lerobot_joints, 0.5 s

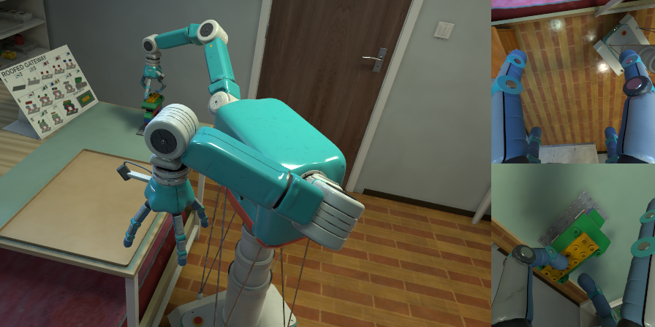R joints 39 130 -82 80 135 -66 -12, 158 -761 950, -1 0 -100, 81 -59 -1, 20, tips 0 -17 111, 94 0 110, 0 17 112, -96 0 109. L joints 122 72 -86 84 -60 108 -49, 450 315 1180, 0 0 -100, 1 -100 0, 126, tips 0 73 123, 73 0 123, 0 -73 123, -73 0 123. Torso joints 377. Base. Camera 631 818 1702, -45 -70 -55, -88 46 14
{"right_j1.pos": 38.8, "right_j2.pos": 130.2, "right_j3.pos": -82.0, "right_j4.pos": 80.1, "right_j5.pos": 135.1, "right_j6.pos": -66.1, "right_j7.pos": -12.0, "right_grip.pos": 16, "right_thumb_x.pos": 0.0, "right_thumb_y.pos": -16.5, "right_thumb_z.pos": 111.3, "right_index_x.pos": 94.4, "right_index_y.pos": 0.0, "right_index_z.pos": 110.2, "right_middle_x.pos": 0.0, "right_middle_y.pos": 16.9, "right_middle_z.pos": 111.7, "right_ring_x.pos": -96.3, "right_ring_y.pos": 0.0, "right_ring_z.pos": 108.5, "left_j1.pos": 122.2, "left_j2.pos": 72.2, "left_j3.pos": -86.4, "left_j4.pos": 84.2, "left_j5.pos": -60.1, "left_j6.pos": 108.3, "left_j7.pos": -49.0, "left_grip.pos": 100, "left_thumb_x.pos": 0.0, "left_thumb_y.pos": 72.7, "left_thumb_z.pos": 123.1, "left_index_x.pos": 72.8, "left_index_y.pos": 0.0, "left_index_z.pos": 123.1, "left_middle_x.pos": 0.0, "left_middle_y.pos": -72.8, "left_middle_z.pos": 123.1, "left_ring_x.pos": -72.8, "left_ring_y.pos": 0.0, "left_ring_z.pos": 123.1, "t1.pos": 377.2, "forward.pos": 0.0, "left.pos": 0.0, "turn_left.pos": 0.0}

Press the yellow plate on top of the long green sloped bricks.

{"right_j1.pos": 37.3, "right_j2.pos": 134.8, "right_j3.pos": -70.1, "right_j4.pos": 91.6, "right_j5.pos": 130.8, "right_j6.pos": -69.0, "right_j7.pos": 1.6, "right_grip.pos": 79, "right_thumb_x.pos": 0.0, "right_thumb_y.pos": -58.4, "right_thumb_z.pos": 123.0, "right_index_x.pos": 96.3, "right_index_y.pos": 0.0, "right_index_z.pos": 108.4, "right_middle_x.pos": 0.0, "right_middle_y.pos": 59.2, "right_middle_z.pos": 123.3, "right_ring_x.pos": -96.5, "right_ring_y.pos": 0.0, "right_ring_z.pos": 108.7, "left_j1.pos": 122.2, "left_j2.pos": 72.2, "left_j3.pos": -86.4, "left_j4.pos": 84.2, "left_j5.pos": -60.1, "left_j6.pos": 108.3, "left_j7.pos": -49.0, "left_grip.pos": 100, "left_thumb_x.pos": 0.0, "left_thumb_y.pos": 72.7, "left_thumb_z.pos": 123.1, "left_index_x.pos": 72.8, "left_index_y.pos": 0.0, "left_index_z.pos": 123.1, "left_middle_x.pos": 0.0, "left_middle_y.pos": -72.8, "left_middle_z.pos": 123.1, "left_ring_x.pos": -72.8, "left_ring_y.pos": 0.0, "left_ring_z.pos": 123.1, "t1.pos": 377.2, "forward.pos": 0.0, "left.pos": -0.1, "turn_left.pos": 0.0}
